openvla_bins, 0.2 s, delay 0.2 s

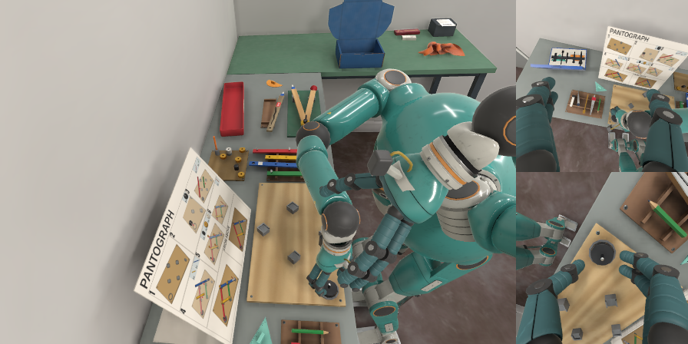R 180 266 794, 7 74 67, -83 41 -37, 50, tips 0 -34 146, 12 33 147, -12 33 146. L 116 81 453, -63 57 53, -7 -72 69, 126, tips 0 75 145, 12 -74 147, -12 -74 147. Base. Camera 809, -6 -73 -68

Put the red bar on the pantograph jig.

127 127 127 128 128 128 101 128 128 128 128 128 128 128 128 128 128 128 128 128 128 128 255 128 128 128 128 128 128 128 128 128 128 128 128
